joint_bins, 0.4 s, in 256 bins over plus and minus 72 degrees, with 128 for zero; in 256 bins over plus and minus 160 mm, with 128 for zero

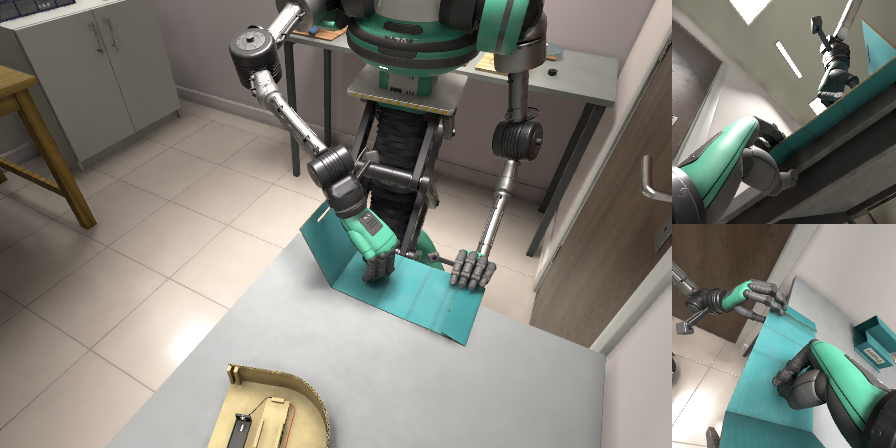R joints 78 10 -92 67 90 -47 -24, 516 108 816, -4 -5 -100, 25 97 -6, 0, tips 12 42 122, 23 46 124, 4 53 124, -13 51 122, -27 53 109. L joints 5 19 -17 56 19 79 -1, 489 264 791, 99 -9 7, 7 5 -100, 35, tips 15 -22 124, 21 -71 125, 4 -73 126, -13 -72 122, -28 -74 109. Torso joints 260. Base. Camera 1034 248 1405, -68 -29 -67, -40 92 1

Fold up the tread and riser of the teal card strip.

128 128 128 128 128 128 128 1 128 128 128 128 128 128 128 128 128 128 128 128 128 128 128 128 128 128 128 128 128 128 66 128 123 128 128 128 128 128 127 128 128 128 127 128 133 128 128 128 128 128
